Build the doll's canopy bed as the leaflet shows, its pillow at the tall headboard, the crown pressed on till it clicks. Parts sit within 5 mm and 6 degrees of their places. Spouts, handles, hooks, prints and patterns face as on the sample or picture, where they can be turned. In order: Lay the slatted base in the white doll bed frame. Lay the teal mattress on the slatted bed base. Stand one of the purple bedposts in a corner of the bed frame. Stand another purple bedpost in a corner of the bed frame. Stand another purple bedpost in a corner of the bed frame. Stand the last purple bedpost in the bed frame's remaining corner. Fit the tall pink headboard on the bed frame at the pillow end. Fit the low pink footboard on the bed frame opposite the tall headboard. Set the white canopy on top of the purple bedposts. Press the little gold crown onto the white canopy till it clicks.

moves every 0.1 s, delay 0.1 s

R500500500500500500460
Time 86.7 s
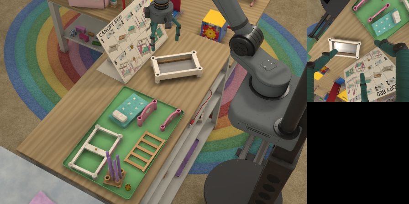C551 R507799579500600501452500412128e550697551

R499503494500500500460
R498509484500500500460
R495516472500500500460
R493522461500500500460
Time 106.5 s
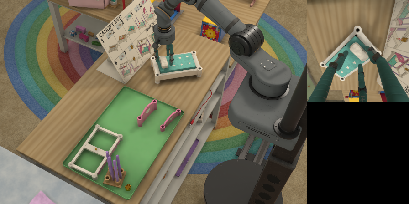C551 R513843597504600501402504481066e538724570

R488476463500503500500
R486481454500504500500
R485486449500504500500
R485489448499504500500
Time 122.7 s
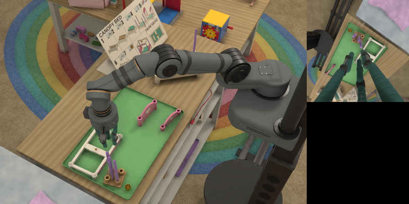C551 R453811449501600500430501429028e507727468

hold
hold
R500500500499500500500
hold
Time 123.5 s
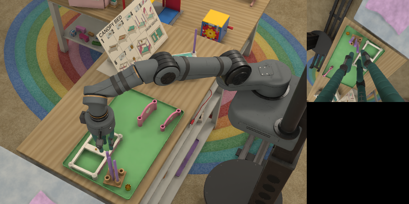C551 R452814447500600500431500428028e506730467

R500524499500501501500
R500522500
R500518500
R499510500
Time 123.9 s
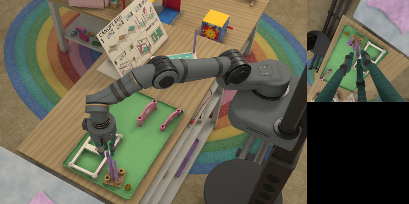C551 R452824447500600500430500429028e505734467

R500503500
hold
R500500500500500500472
hold
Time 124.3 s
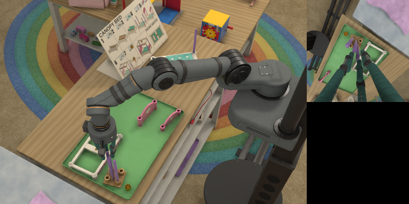C551 R452826447499600500430499429028e505734467

hold
hold
hold
hold
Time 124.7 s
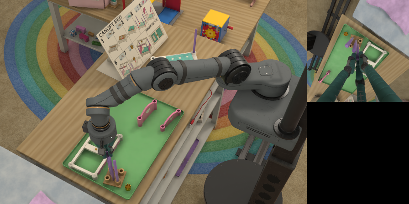C551 R452826447500600500430499429011e505735467

hold
hold
hold
hold
R500488500
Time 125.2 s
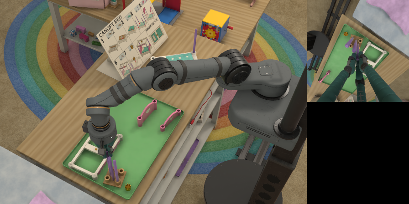C551 R452826447500600500430499429010e505734467

R501476501
R504470505
R509471512500501500500
R518477526500503499500
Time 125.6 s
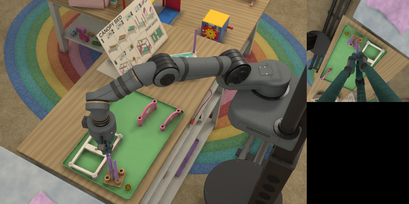C551 R453816448499600500430499429010e508725469

R527484538500505499500
R532491545500505499500e521465538
R534495546500505499500
R534498546500506499500
